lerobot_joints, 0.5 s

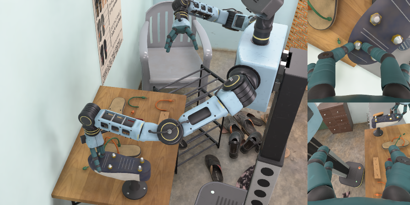R joints 48 51 -35 108 -56 88 -135, 388 -101 418, -30 80 -51, 95 24 -19, 112, tips 19 -66 131, 19 66 131, -19 66 131, -19 -66 131. L joints 52 39 -31 54 -132 95 135, 564 432 184, 0 0 -100, -74 67 0, 13, tips 18 13 133, 19 -16 132, -19 -92 115, -19 92 115. Torso joints 866. Base. Camera -13 1266 1341, 27 -70 -66, -93 -37 0
{"right_j1.pos": 48.1, "right_j2.pos": 50.7, "right_j3.pos": -34.6, "right_j4.pos": 108.1, "right_j5.pos": -55.5, "right_j6.pos": 87.8, "right_j7.pos": -135.2, "right_grip.pos": 100, "right_thumb_x.pos": 18.6, "right_thumb_y.pos": -65.9, "right_thumb_z.pos": 131.2, "right_index_x.pos": 18.6, "right_index_y.pos": 65.7, "right_index_z.pos": 131.2, "right_middle_x.pos": -18.6, "right_middle_y.pos": 65.7, "right_middle_z.pos": 131.2, "right_ring_x.pos": -18.6, "right_ring_y.pos": -65.7, "right_ring_z.pos": 131.2, "left_j1.pos": 51.6, "left_j2.pos": 39.0, "left_j3.pos": -31.1, "left_j4.pos": 53.9, "left_j5.pos": -132.0, "left_j6.pos": 95.3, "left_j7.pos": 135.3, "left_grip.pos": 12, "left_thumb_x.pos": 18.5, "left_thumb_y.pos": 12.6, "left_thumb_z.pos": 132.8, "left_index_x.pos": 18.6, "left_index_y.pos": -16.4, "left_index_z.pos": 132.4, "left_middle_x.pos": -18.6, "left_middle_y.pos": -91.8, "left_middle_z.pos": 115.0, "left_ring_x.pos": -18.6, "left_ring_y.pos": 91.9, "left_ring_z.pos": 115.2, "t1.pos": 866.2, "forward.pos": 0.0, "left.pos": 0.0, "turn_left.pos": 0.0}

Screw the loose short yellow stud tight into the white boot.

{"right_j1.pos": 48.1, "right_j2.pos": 50.8, "right_j3.pos": -34.5, "right_j4.pos": 108.2, "right_j5.pos": -55.4, "right_j6.pos": 87.9, "right_j7.pos": -135.1, "right_grip.pos": 100, "right_thumb_x.pos": 18.6, "right_thumb_y.pos": -65.8, "right_thumb_z.pos": 131.2, "right_index_x.pos": 18.6, "right_index_y.pos": 65.7, "right_index_z.pos": 131.2, "right_middle_x.pos": -18.6, "right_middle_y.pos": 65.7, "right_middle_z.pos": 131.2, "right_ring_x.pos": -18.6, "right_ring_y.pos": -65.7, "right_ring_z.pos": 131.2, "left_j1.pos": 54.6, "left_j2.pos": 40.8, "left_j3.pos": -41.7, "left_j4.pos": 56.3, "left_j5.pos": -124.4, "left_j6.pos": 93.1, "left_j7.pos": 62.8, "left_grip.pos": 0, "left_thumb_x.pos": 18.4, "left_thumb_y.pos": 3.9, "left_thumb_z.pos": 129.9, "left_index_x.pos": 18.6, "left_index_y.pos": -8.7, "left_index_z.pos": 130.2, "left_middle_x.pos": -18.6, "left_middle_y.pos": -91.8, "left_middle_z.pos": 115.3, "left_ring_x.pos": -18.6, "left_ring_y.pos": 91.4, "left_ring_z.pos": 115.6, "t1.pos": 865.5, "forward.pos": -0.1, "left.pos": -0.1, "turn_left.pos": 0.0}
